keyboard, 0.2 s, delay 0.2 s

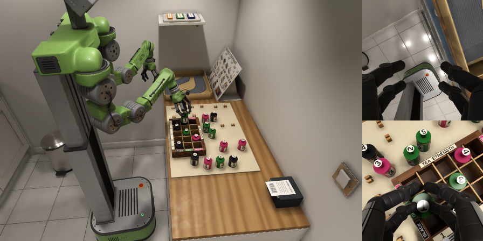R 34 851 1119, 45 87 -21, -42 0 -91, 5, tips 18 -12 145, 18 9 144, -18 17 146, -18 -16 146. L -230 855 1528, 0 100 -1, 93 0 -37, 54, tips 18 35 147, 18 -35 146, -18 -35 146, -18 35 147. Base. Camera 992, 0 63 77, 100 0 0

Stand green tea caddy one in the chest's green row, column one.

R> f13 w1 x1
